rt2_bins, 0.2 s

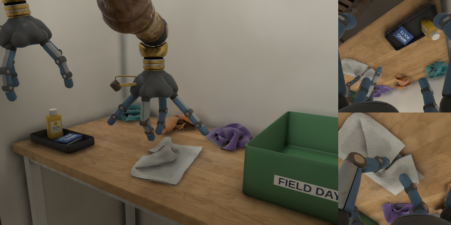R 465 -42 83, 1 0 -100, 98 19 1, 33, tips 0 -27 179, 146 0 157, 0 26 179, -146 0 157. L 317 251 226, 21 -1 -98, -17 99 -4, 180, tips 0 100 179, 99 0 179, 0 -99 179, -100 0 179. Base. Camera -181 -481 339, 83 50 -25, 52 -86 0

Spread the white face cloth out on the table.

0 129 131 120 128 128 128 209 128 128 128 128 128 128 128 128 128 128 128 128 128 128 128 128 128 128 20 128 128 128 128 128 128 128 128 128 128 128 128 128 128 128
